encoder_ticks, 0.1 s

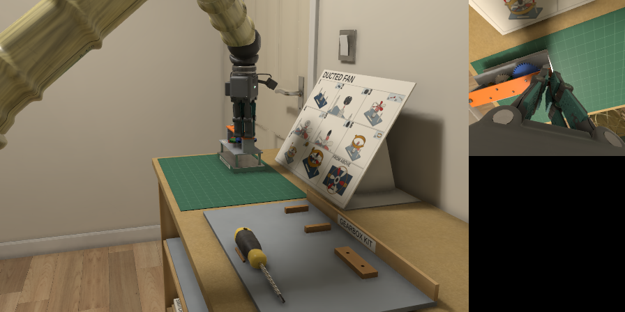R joints 137 24 23 79 -36 -68 -85, 864 -299 114, 0 0 -100, -97 -23 0, 8. Torso joints 483. Base. Camera -169 -917 360, 82 52 -25, 53 -85 -1
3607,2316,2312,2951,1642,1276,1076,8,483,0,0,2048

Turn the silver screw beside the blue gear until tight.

3616,2277,2257,2941,1708,1295,1357,0,485,0,0,2048
